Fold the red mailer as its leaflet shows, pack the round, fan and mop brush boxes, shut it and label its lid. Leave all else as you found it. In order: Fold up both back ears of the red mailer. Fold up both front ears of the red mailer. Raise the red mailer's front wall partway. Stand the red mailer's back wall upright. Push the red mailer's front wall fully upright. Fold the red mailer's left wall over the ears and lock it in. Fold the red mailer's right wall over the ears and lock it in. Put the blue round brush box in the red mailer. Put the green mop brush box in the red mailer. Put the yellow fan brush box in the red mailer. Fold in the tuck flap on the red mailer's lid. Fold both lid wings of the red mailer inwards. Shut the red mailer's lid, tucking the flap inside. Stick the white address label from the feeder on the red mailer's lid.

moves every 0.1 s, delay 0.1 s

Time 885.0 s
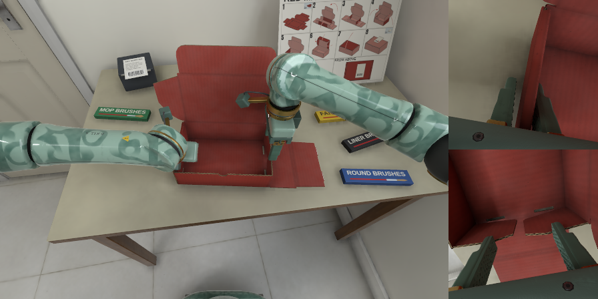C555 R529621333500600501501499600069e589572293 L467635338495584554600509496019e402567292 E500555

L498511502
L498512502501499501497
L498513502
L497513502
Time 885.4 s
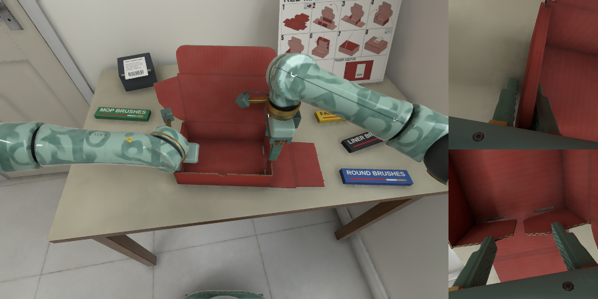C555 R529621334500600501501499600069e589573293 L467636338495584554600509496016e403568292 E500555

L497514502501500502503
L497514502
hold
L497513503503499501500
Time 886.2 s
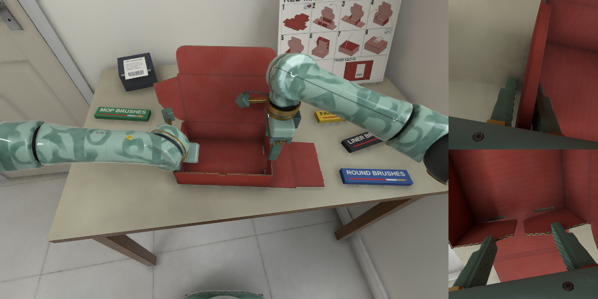C555 R529621333500600500501500600071e589572293 L467637337496586552600508496016e402568292 E500555

R517491502500511500500 L501507504504499494494
R526494505501523500500 L501506503504499493492
R531503506500531499500 L500506503
R532509506500535499477
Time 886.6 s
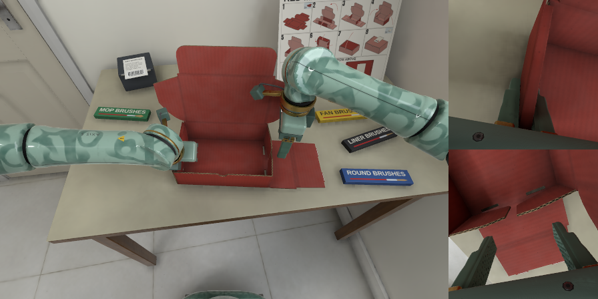C555 R539619334500600500529500596071e597569290 L468637337502586552600500496010e400568290 E500555

R532511504500536500500
R532511503500536500460
R532511502500535500478
R532511501500535500476
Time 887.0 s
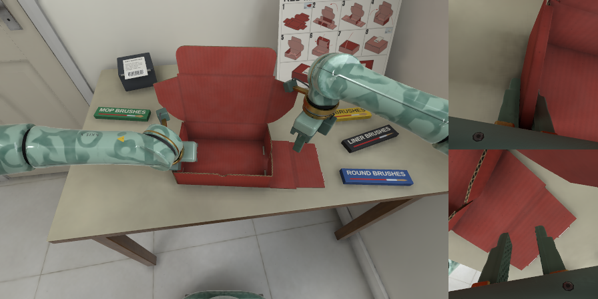C555 R553623335500600500574500568026e605568285 L468637337502585552600500496009e400568290 E500555

R532511501500536500500
R532512500500536500495
R530515499500535500500e512504485
R527517500500533499500
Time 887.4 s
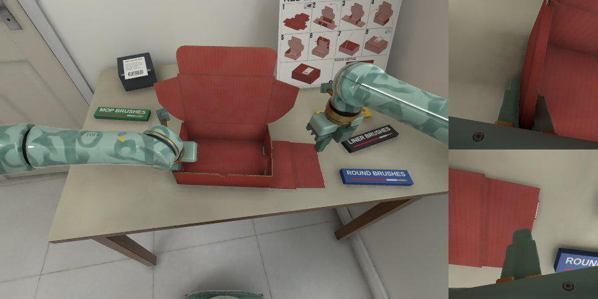C555 R566628335500600501598500521000e611568279 L468637337502585552600500496009e400568290 E500555

R517520500499524499500
R507520500500513500500
R501516500
R500512500500501500500
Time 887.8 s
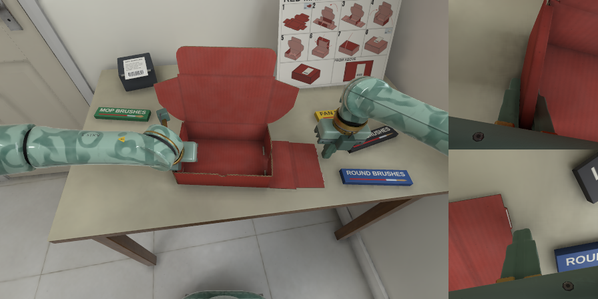C555 R571636335500600500600500497000e612571276 L468637337502585552600500496009e400568290 E500555

R499509501
R498508501
R496506501
R493503500
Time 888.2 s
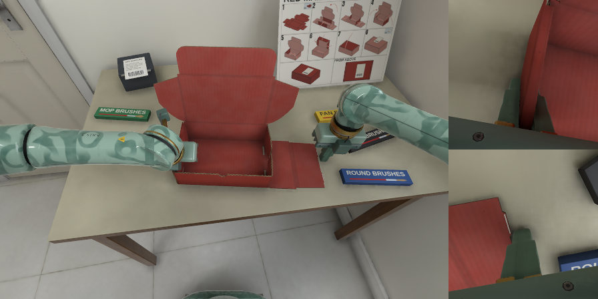C555 R571639335500600500600500497000e611572277 L468637337502585552600500496009e400568291 E500555

R491503500
R490503501
R491503501
hold
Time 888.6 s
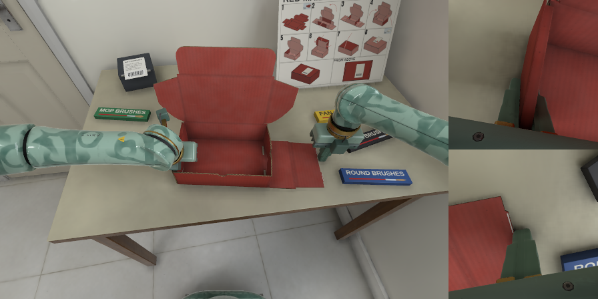C555 R569639336501600500600499496000e610573278 L467637338501585552600501496009e400568291 E500555

hold
R494500500
R496497500
R496494501
R496491500
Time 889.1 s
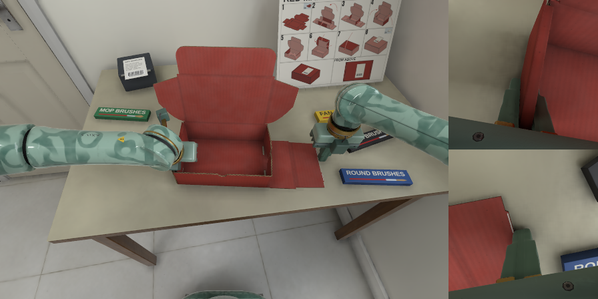C555 R570638335501600500600499496000e610572277 L467637337502585552600500496009e400568290 E500555

R495490500
R494488500
R493486500
R492484500
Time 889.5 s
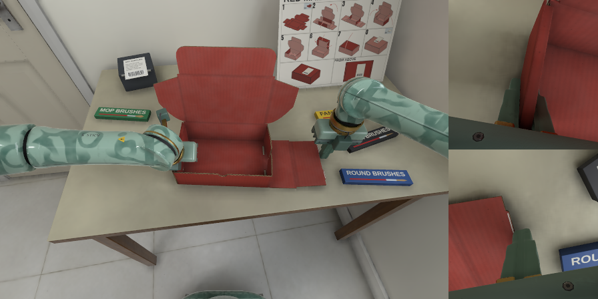C555 R569634335501600500600499497000e611570278 L467637337501585552600500497009e400568291 E500555

R489483501
R487484501
R484486500
R481489500
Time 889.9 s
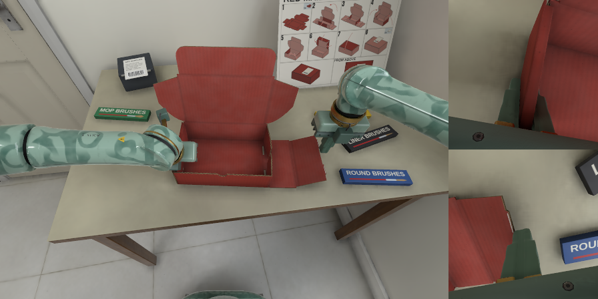C555 R566627336501600500600499496000e611567280 L467637337501585552600500497009e400568291 E500555

R478492500
R475496500500499501510
R473500500499499501507
R475500501500499502512
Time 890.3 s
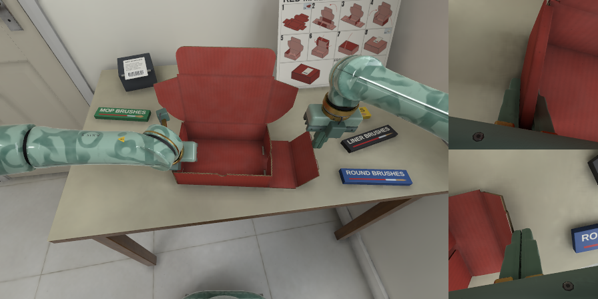C555 R558623336501600501600499497007e607566284 L467637338501585552600501497010e400568291 E500555

R481496501502500504500
R485490501505500506528
R487484501508500508500
R486486501510500509520
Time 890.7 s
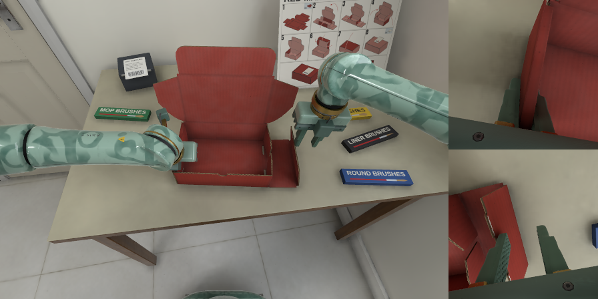C555 R551619336495600506600505497043e608566283 L467637337501585552600500497009e400568290 E500555

R482491501511501509500
R478495501513502509512
R475500501515503509500
R473503501516503507504
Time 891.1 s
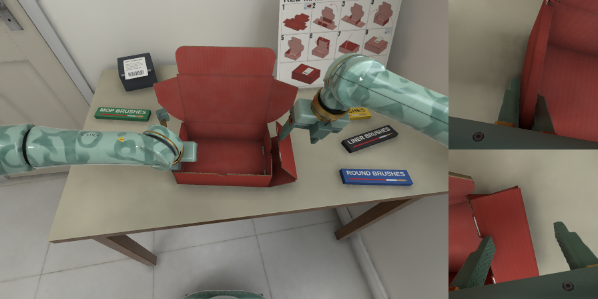C555 R543616336483596524598519497074e610570279 L467637337502585552600500496009e400568290 E500555

R468505501516503504500
R466506501515503501497
R472508500514503498500
R481509500513503496491
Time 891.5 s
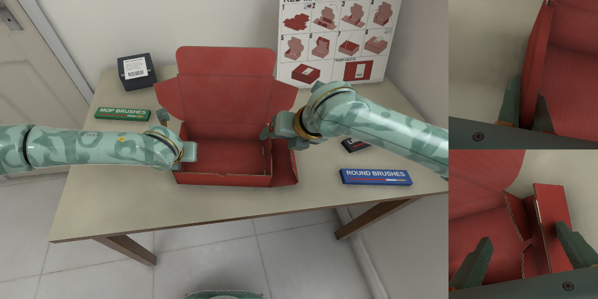C555 R530618336480587546597523497076e605578279 L467637337501585552600501496009e400568291 E500555

R486510500508502494500
R487511500503500492487
R491512501500500492500
R495512502499500493500
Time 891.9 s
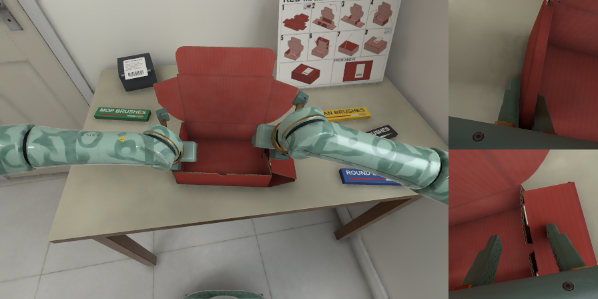C555 R524621336490583555599514497054e597582282 L467637338501585552600501497009e400568291 E500555

R499506501
hold
R500501500500500500500
hold
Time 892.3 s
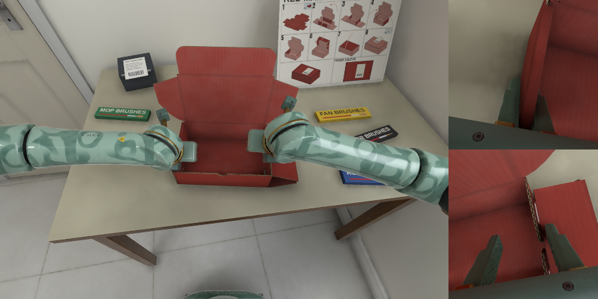C555 R524623336494583555600509497054e595583282 L467637337501585552600500497009e400568291 E500555

hold
R503494501
R505488501
R505485501
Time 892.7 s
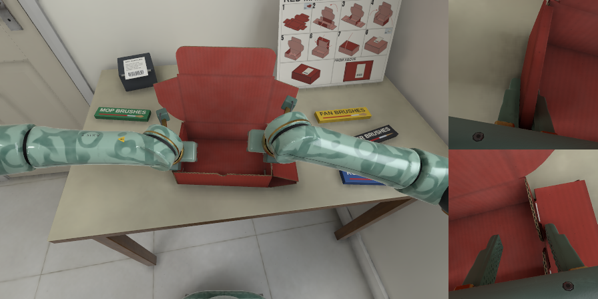C555 R525621336494583555600509497054e597582283 L467637337501585552600500497009e400568291 E500555

R503485501
R502485501
R502487501
R501492501
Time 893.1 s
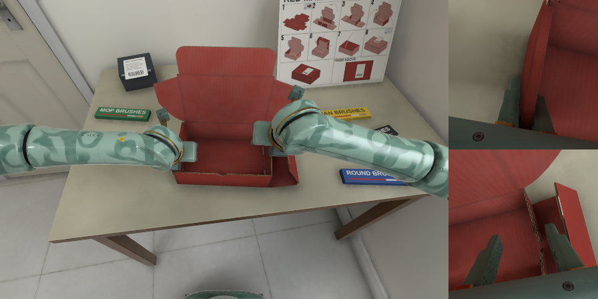C555 R526615336494583555600509497054e598579284 L467637337501585552600500497009e400568291 E500555

R501497501
hold
R500500501
hold
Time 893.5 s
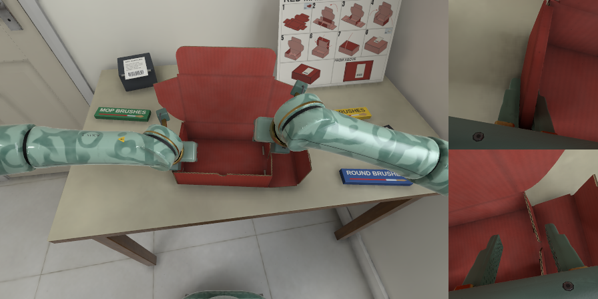C555 R526613336494583555600509497054e598579284 L467637337501585552600500496009e400568290 E500555

hold
R500501501
R500501502
hold
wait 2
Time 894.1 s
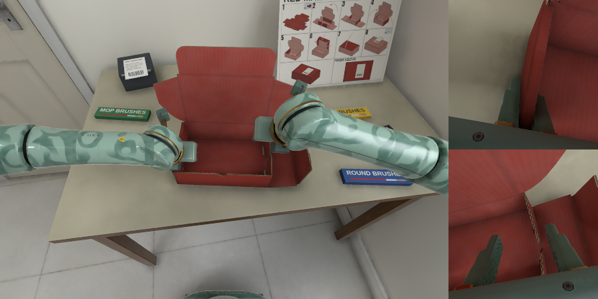C555 R526614336494583555600509497054e598579284 L467637337501585552600500496009e400568290 E500555

R504491501494499505514
R510482501488498510540
R519481501483497514531
R527486500481496516516
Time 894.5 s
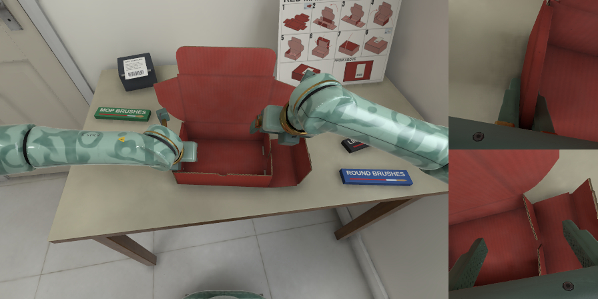C555 R530608336482589542598521498096e604573282 L468637337502585552600500496009e400568291 E500555

R532493500481494517500
R533501500482494517500
R522514501483493516500
R509525501486493515500
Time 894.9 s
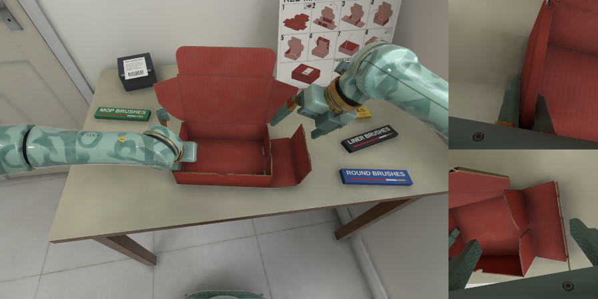C555 R543608336457589515590543498110e614570275 L467637338501585552600500496009e400568291 E500555

R498532501489494513500
R493534500493496510500
R489533500496498506500
R489529500499499503500
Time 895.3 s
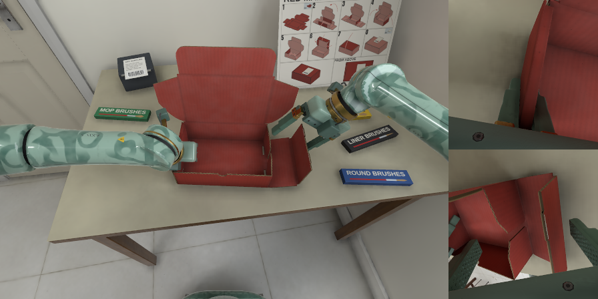C555 R540622336443582501582557498110e610578274 L467637337501585552600500496009e400568290 E500555

R490521501
R493512501
R493505500
R493502500
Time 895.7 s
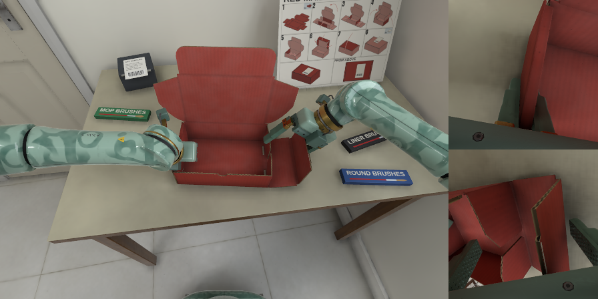C555 R537628336443582501582557498110e607581274 L467637337501585552600500496009e400568290 E500555

R495500501
hold
hold
hold
R497500500501501500500
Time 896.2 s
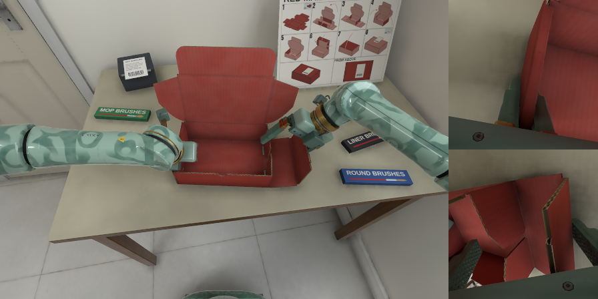C555 R536628336443582502582557498110e606581275 L467637337502585552600500496009e400568290 E500555

R493499501502501500500
R493495501503502500500
R494491501505503500500
R494488500506505501500
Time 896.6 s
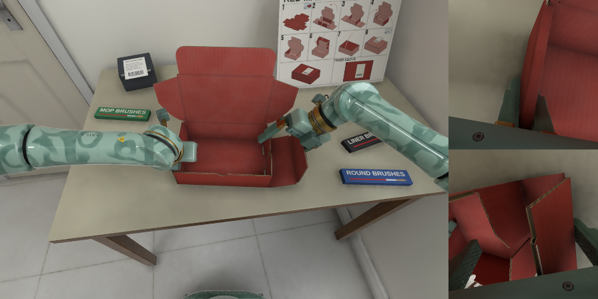C555 R533626337443582508582557498110e607581274 L467637337502585552600500496009e400568290 E500555

R494487500507505501500
R492487500508505501500
R491488501508506502500
R491488501508506502500
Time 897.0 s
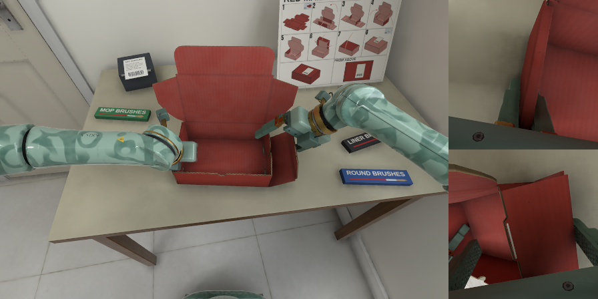C555 R530620336443580521581558498110e610582271 L467637337502585552600500496009e400568290 E500555

R490489501509507502500e502508491
R489490501510508503500
R488490500511508505500
R488490500511508505500
